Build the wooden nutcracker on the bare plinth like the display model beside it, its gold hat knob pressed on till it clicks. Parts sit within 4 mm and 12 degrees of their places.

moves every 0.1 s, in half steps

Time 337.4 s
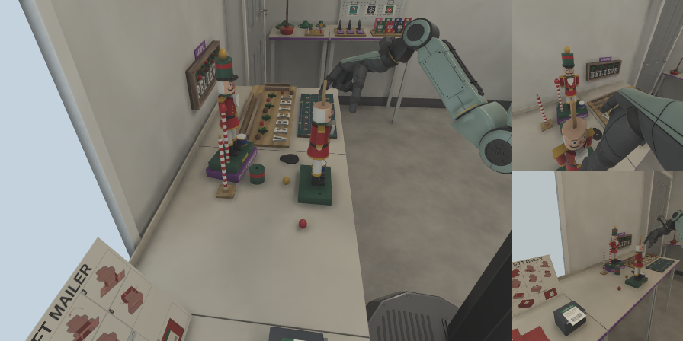C537 R558605473455587478451497587082t519487648i520625648m508553590r487548580e635598393

R498500501503490496500t500505501i500488502
R496500505503484494500t500508501i500487501
R493500508505478493500t500510501i500489500
R490502510506474490500t500509500i500490500
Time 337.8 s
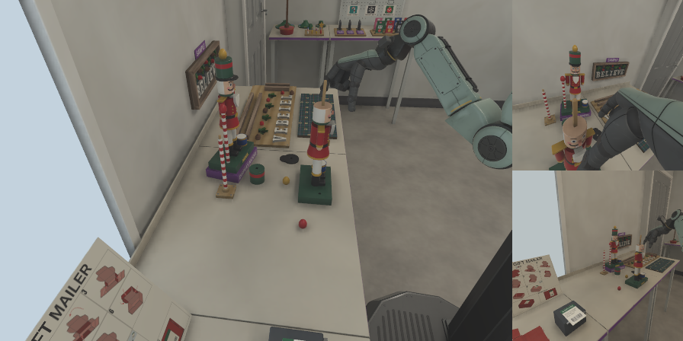C537 R558605474462589475441497581067t519495649i520609650m508553590r487548580e633598398

R487504514508472489500t500506500i500490495
R483506519509470491500t500504498i500495498
R480508522509468491500t500503499i500496495
R477510524510468490500t500507499
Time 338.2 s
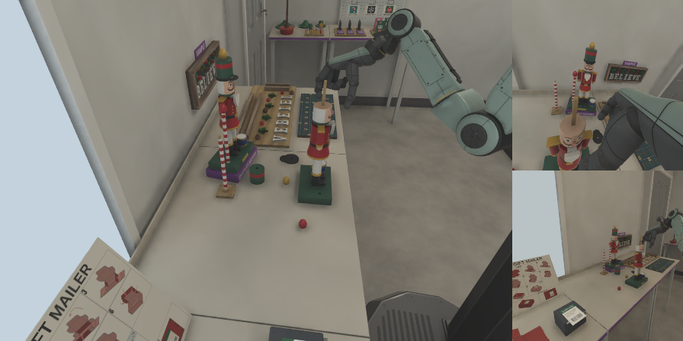C537 R555607478475593474424498565054t520503649i520599646m508553590r487548580e628596408

R474510528513468491500t500508499
R472514531512466493500t500508496i500500499
R470516532512466493500t500504497
R468518533513468495500t500503497
